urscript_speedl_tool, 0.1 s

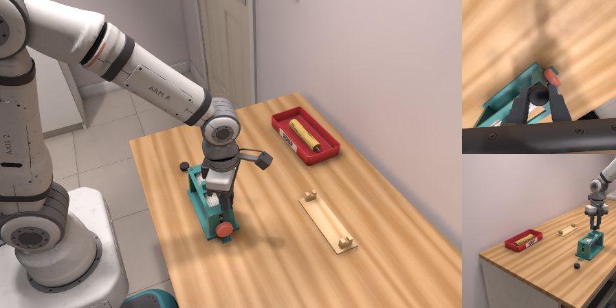R -50 639 544, 0 100 0, -22 0 -98, 26. Base. Camera 750, -4 68 74, 100 7 0

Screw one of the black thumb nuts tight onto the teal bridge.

speedl(in_tool([0.005, -0.001, 0.005, 0.01, 0.01, 1.75]), a=5)
rq_move(252)
set_base([0.000, 0.000, 0.00])
